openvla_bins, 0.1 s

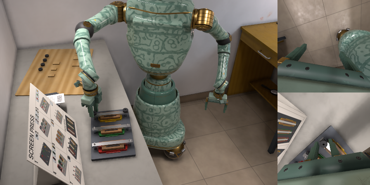R -216 94 1317, 0 79 62, 37 -57 73, 33. L 512 113 1836, 0 79 61, -97 -14 19, 110. Base. Camera 1744, 0 -79 -61

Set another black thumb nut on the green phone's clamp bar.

128 124 125 128 128 128 76 128 128 128 128 128 128 255 128 128 128
